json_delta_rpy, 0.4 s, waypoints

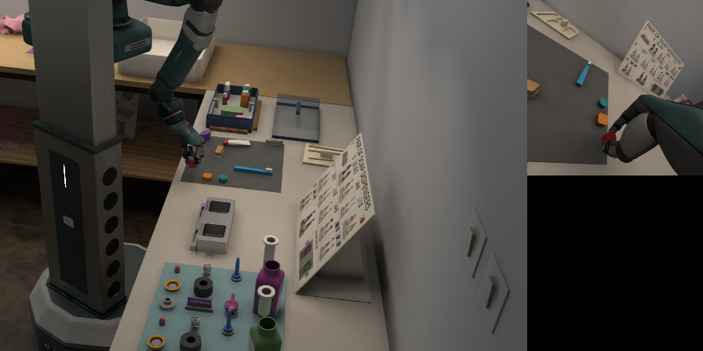R 86 -307 59, 0 0 -100, 3 -100 0, 7, tips 15 30 124, 16 59 126, 6 44 66. Base. Camera -1257 -1331 1026, 75 43 -51, 54 -84 10

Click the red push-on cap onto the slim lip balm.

{"arm": {"position": {"x": 0.0, "y": -0.1, "z": 6.1}, "rotation": {"roll": 0.1, "pitch": 0.0, "yaw": 0.0}, "grip": 0.00, "thumb": {"thumb_x": 1.2, "thumb_y": 14.9, "thumb_z": -4.1}, "index": {"index_x": 2.0, "index_y": -14.8, "index_z": -5.2}, "middle": {"middle_x": 0.0, "middle_y": 0.0, "middle_z": -2.5}}}
